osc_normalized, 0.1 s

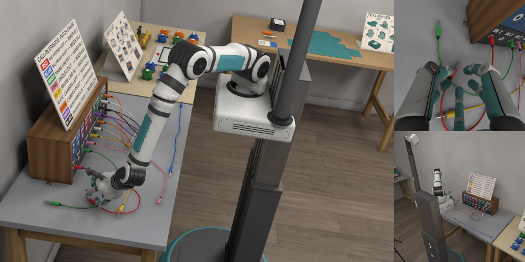R 538 321 73, 55 -38 -74, -73 -66 -20, 39, tips 0 -28 146, 26 -8 146, 16 22 146, -16 22 146, -26 -8 147. Camera 221 1493 1169, 0 -84 -55, -99 -8 13

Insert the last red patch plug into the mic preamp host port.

[0.055, -0.030, -0.022, 0.005, 0.003, -0.002, 0.51, 0.000, 0.000, 0.000, 0.000, 0.000, 0.000, 0.000, 0.000, 0.000, 0.000, 0.000, 0.000, 0.000, 0.000, 0.000]
